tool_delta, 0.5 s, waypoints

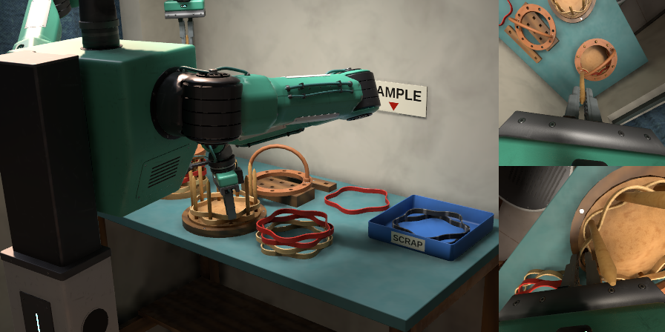R -77 688 1653, 11 99 2, -23 1 97, 12. L -191 304 2013, 1 100 0, -100 1 2, 9. Base. Camera 746, -1 32 95, 100 4 0

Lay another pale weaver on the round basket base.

R498500479500500500503 L500500500500500500492 B500500500
